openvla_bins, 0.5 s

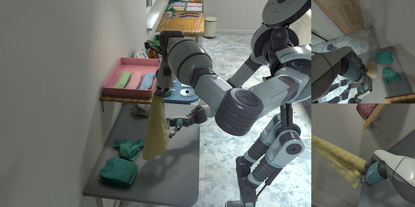R 71 171 1458, -37 63 -68, -93 -21 32, 0, tips 22 45 154, 30 63 155, 6 64 155. L 15 -59 1234, -16 44 88, -6 -90 44, 0, tips 21 -50 154, 30 -67 155, 6 -62 154. Base. Camera 1892, -1 -83 -56

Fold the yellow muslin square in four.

137 105 122 160 137 122 0 128 128 128 128 128 128 128 128 128 128 142 106 126 135 130 0 128 128 128 128 128 128 128 128 128 128 128 128
